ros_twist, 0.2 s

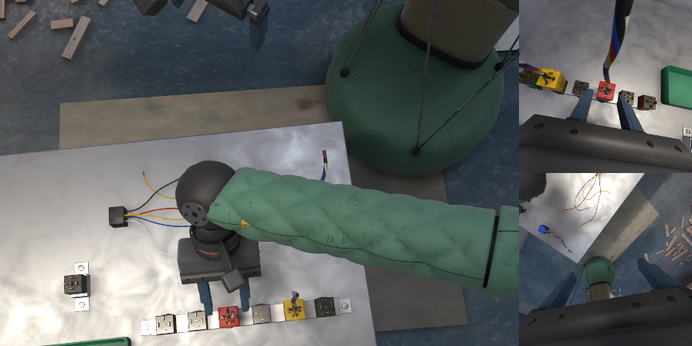R 589 -254 309, 0 0 -100, 0 -100 0, 110. L 879 -68 82, 48 38 -79, 62 -79 0, 43. Camera 893 4 961, -23 -15 -96, -53 85 -1

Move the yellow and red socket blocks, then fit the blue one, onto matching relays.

right_twist: {linear: {x: 0.002, y: -0.001, z: -0.001}, angular: {x: 0.00, y: 0.00, z: 0.00}}
right_gripper: {position: 0.110}
left_twist: {linear: {x: 0.046, y: 0.030, z: -0.061}, angular: {x: 0.00, y: 0.00, z: 0.00}}
left_gripper: {position: 0.043}
